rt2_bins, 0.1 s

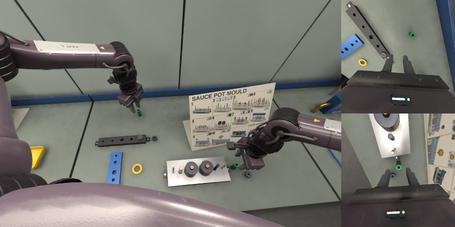R 375 -231 973, 0 0 -100, 98 22 0, 44. L 510 275 1032, 0 0 -100, 95 -30 0, 28. Base. Camera 128 15 1582, 57 13 -81, 21 -98 0

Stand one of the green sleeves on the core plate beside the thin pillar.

0 129 126 121 128 129 135 152 128 128 128 128 128 128 191 128 128 128
